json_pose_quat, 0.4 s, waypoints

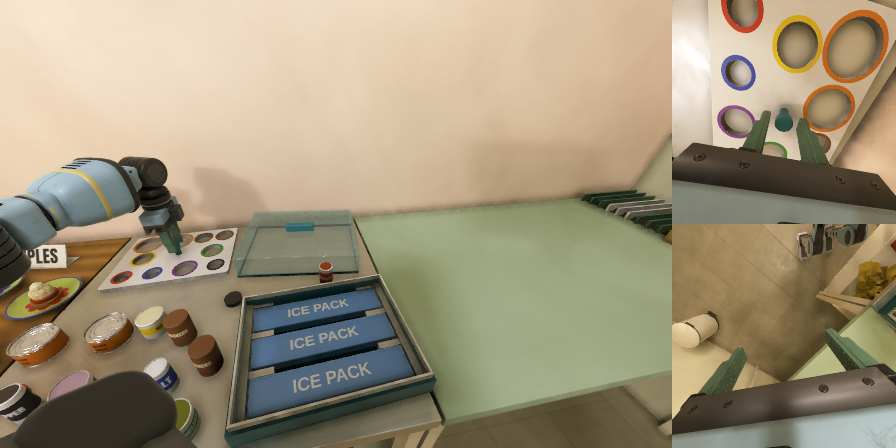R 340 -369 337, 0 0 -100, 0 100 0, 110. L 456 702 48, 0 0 -100, 74 67 0, 38. Base. Head 30 32. Camera 212 44 451, 74 42 -53, 49 -87 0
{"right": {"position": [0.340, -0.369, 0.337], "rotation": [0.000, 0.000, -1.000, 0.000], "gripper": 0.110}, "left": {"position": [0.456, 0.702, 0.048], "rotation": [0.002, -0.406, -0.914, -0.001], "gripper": 0.038}, "base": [0.000, 0.000, 0.000], "head": [0.516, 0.562]}

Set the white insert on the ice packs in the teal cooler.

{"right": {"position": [0.340, -0.369, 0.338]}, "left": {"position": [0.456, 0.702, 0.038], "rotation": [0.000, -0.409, -0.913, 0.001]}, "head": [0.505, 0.560]}
